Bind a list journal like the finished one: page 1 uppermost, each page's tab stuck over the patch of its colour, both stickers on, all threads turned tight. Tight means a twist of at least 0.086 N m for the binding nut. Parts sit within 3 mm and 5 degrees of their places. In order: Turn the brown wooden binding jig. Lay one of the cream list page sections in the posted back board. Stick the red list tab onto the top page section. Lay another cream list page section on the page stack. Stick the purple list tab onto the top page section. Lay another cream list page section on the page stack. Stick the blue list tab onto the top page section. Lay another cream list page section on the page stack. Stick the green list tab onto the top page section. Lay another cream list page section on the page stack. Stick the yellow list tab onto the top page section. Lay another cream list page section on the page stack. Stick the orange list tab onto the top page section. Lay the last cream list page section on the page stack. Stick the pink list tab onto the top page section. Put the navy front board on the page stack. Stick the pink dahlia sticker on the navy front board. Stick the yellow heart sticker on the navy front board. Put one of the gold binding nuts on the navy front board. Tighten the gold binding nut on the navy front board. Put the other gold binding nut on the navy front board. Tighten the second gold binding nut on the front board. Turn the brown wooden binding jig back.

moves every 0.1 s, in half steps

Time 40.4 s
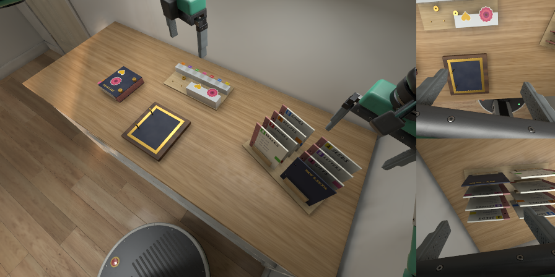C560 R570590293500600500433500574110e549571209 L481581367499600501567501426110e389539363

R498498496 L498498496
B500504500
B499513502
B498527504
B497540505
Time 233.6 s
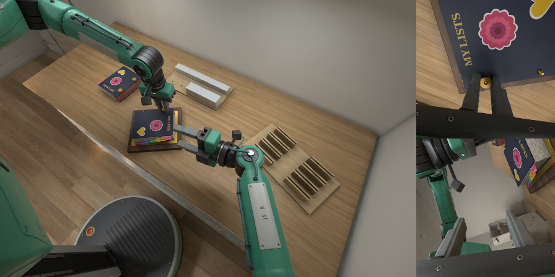C560 R470621319410509543501598482060e521604202 L451649365499600499405499530016e367571399

L497498499500510500500
L497498499500510500500
L497498499500510500500
L497498499500510500500
L497498499500510500500
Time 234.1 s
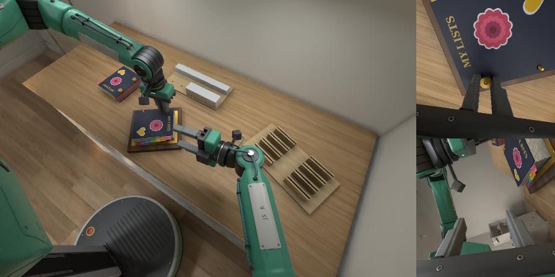C560 R470621319410509543501598482060e521604202 L451649365499600500408499538016e367571399

L497498499500510500500
L497498499500510500500
L497498499500510500500
L497498499500510500500
L497498499500510500500
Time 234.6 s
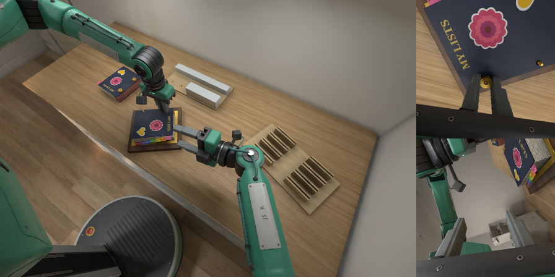C560 R470621319410509544501598482060e521604202 L451649365499600500411499546016e367571399

L497498499500498500500
hold
hold
L497498499500500500500
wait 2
L497498499500504500500
L497498499500510500500
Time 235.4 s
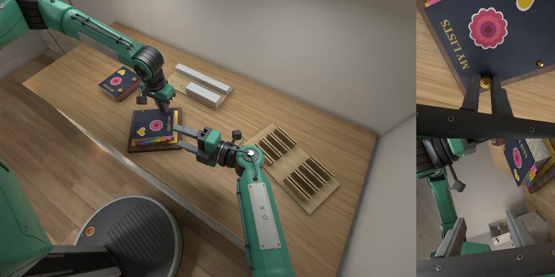C560 R470621319410509544501598482060e521604202 L451649365499600500411499546016e367571399

L497498499500512500500
L497498499500512500500
L497498499500508500500
hold
L497498499500502500500
hold
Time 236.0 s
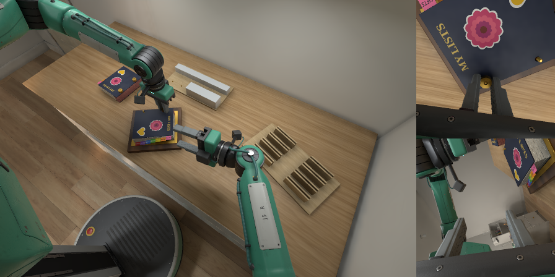C560 R470621319410509543501598482060e521604202 L451649365499600500415499552016e367571399

L497498499500502500490
hold
L498496501500500500514
L498492501
L500486500
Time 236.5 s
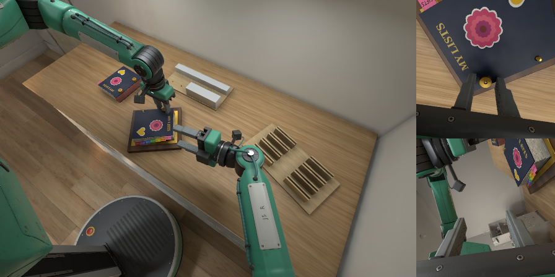C560 R470621319410509543501598482060e521604202 L451648365499600500415499553030e367571399

L502476504
L508468514500496500510
L520472533502488499500
L533480554501482497500
L543492573500476500500e522496495
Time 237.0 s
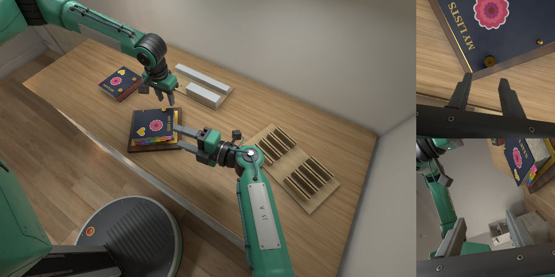C560 R470621319410509544501598482060e521604202 L454642370499600500412499548040e368568399

L548502586500470500500e536500492
L553506593502468499500e539508489
L555506592502468499500e548510485
L550508585502470499500e549512482
L545514579502472499500e550516479
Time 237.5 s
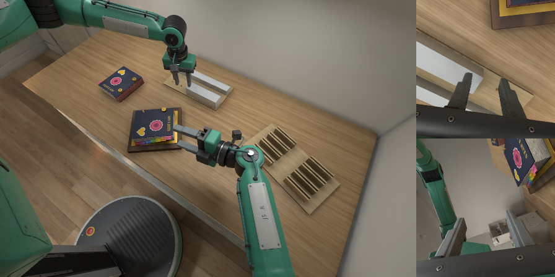C560 R470621319410509544501598482060e521604202 L470643395499600499402499520040e379570396

L534520562502480499500e544518480
L524524542504486498500e536518483
L514522523e521516487
L503518507501498497500e517514493
L498510501
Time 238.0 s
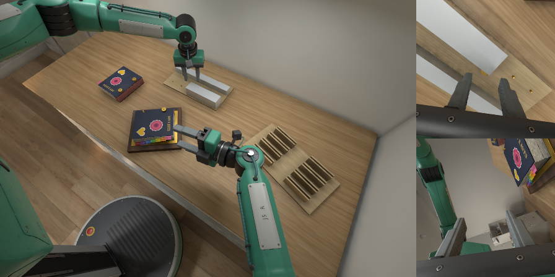C560 R470621319410509544501598482060e521604202 L476649405500600500400500508040e385573392

hold
hold
hold
L497504499500498500484
L498512496
L498524496501498502500
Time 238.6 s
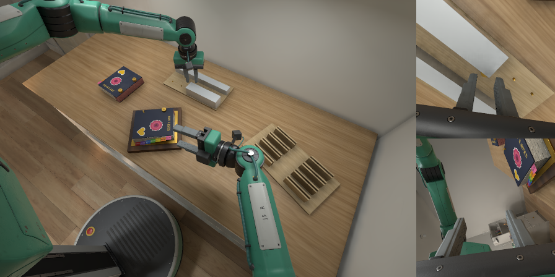C560 R470621319410509544501598482060e521604202 L476651405500600500400500507024e386574392

L497532499
L497534499
L497530497
L497518499
L497510499
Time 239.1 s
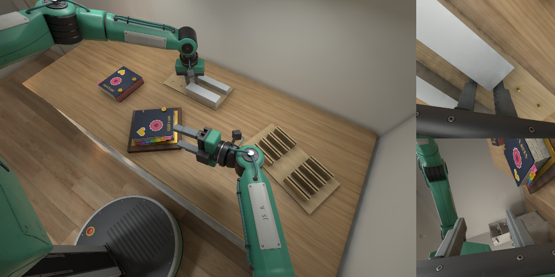C560 R470621319410509543501598482060e521604202 L476659405499600500400499507024e387579391

L499504498
hold
hold
L497498499500500500490
hold
